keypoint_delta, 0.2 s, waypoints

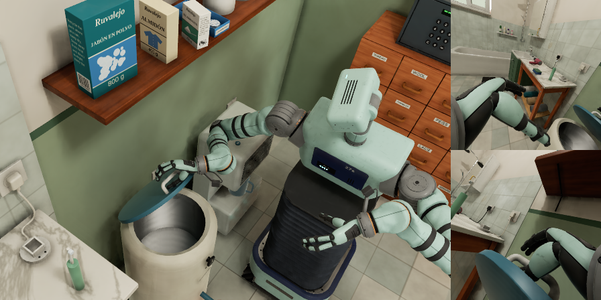R -75 1110 861, -67 64 -38, -71 -69 9, 35, tips 13 13 104, 18 61 105, 3 61 105. L 335 938 607, -69 55 48, 55 -3 83, 81, tips 13 10 103, 18 -89 104, 3 -89 105. Camera 1984, 8 73 67, 99 -11 0

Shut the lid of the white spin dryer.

R534535473488496512497500511t499503500i500500500m500500500 L500500500500501500500501500
